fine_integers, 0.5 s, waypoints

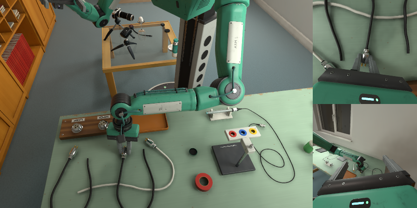R 557 -69 429, 16 98 -7, 93 -13 34, 110. L 640 304 17, 22 20 -96, 68 -73 1, 23. Camera 796 665 731, -43 -49 -76, -74 67 0
55665,-6859,42898,-12150,-14633,-15308,11000,64022,30408,1676,-27969,-11071,-4253,2269

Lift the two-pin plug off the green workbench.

55659,-6854,42905,-12142,-14637,-15318,11000,63945,30438,1873,-27963,-11074,-4274,100
